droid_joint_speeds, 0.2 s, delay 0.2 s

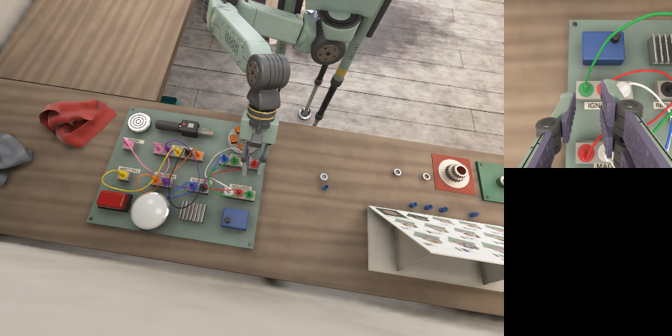R joints 89 104 -66 115 -84 79 34, 700 -194 163, 52 -3 -85, -4 -100 1, 23. Torso joints 565. Base. Camera 932 -192 772, -35 -1 -94, -12 99 4

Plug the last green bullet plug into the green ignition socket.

[0.22, 0.13, 0.41, -0.06, 0.46, 0.50, -0.07, 0.58, 0.004, 0.000, 0.000, 0.00]
